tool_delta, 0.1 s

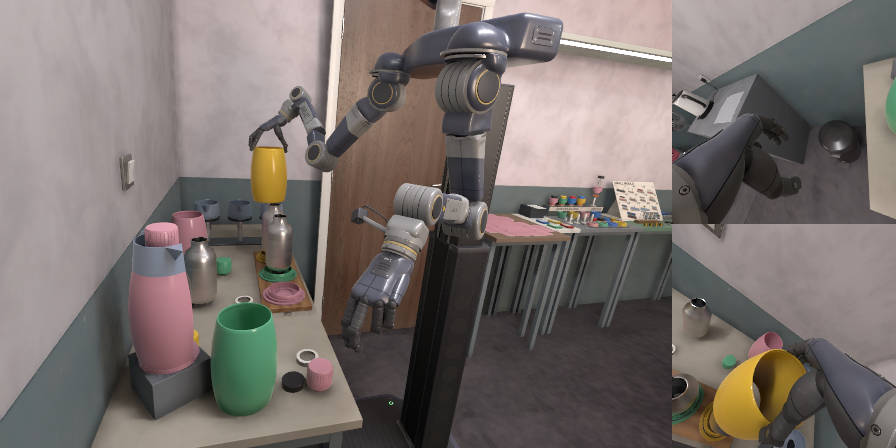R -255 150 1438, -3 100 -1, -97 -3 -22, 96, tips 15 -20 118, 22 111 122, 4 109 122, -12 105 121, -27 102 103. L 77 345 527, 1 100 0, 58 -1 81, 58, tips 15 -10 124, 24 -84 125, 6 -84 125, -10 -40 66, -21 -39 59. Base. Camera 635, 2 29 96, 100 -8 0

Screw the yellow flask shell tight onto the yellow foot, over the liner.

R487472520501500500500t500504501i500496501m500500500r500500500l499502499 L500500500500500500501t500500500i500500500m500499500r500500500l500500500 B500500500
